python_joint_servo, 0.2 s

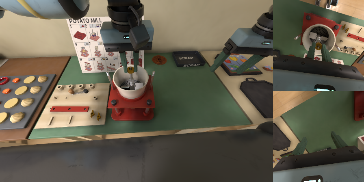R joints 139 69 -89 116 -74 105 -120, 420 -347 223, 0 -1 -100, 18 98 -1, 81. L joints 140 14 -85 99 112 -96 87, 421 0 248, -1 -1 -100, 0 100 -1, 21. Torso joints 382. Base. Head -4 56. Camera 194 -5 452, 55 -4 -83, -7 -100 0
right.servo_j([2.434, 1.199, -1.557, 2.029, -1.294, 1.832, -2.097])
right.gripper.move(0.081)
left.servo_j([2.435, 0.245, -1.491, 1.724, 1.952, -1.670, 1.516])
left.gripper.move(0.021)
torso.move(0.382)
base.move(0.000, 0.000, 0.000)
head.move(-0.065, 0.984)

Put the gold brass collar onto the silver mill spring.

left.servo_j([2.433, 0.246, -1.492, 1.727, 1.950, -1.667, 1.518])
left.gripper.move(0.001)
head.move(-0.065, 0.982)
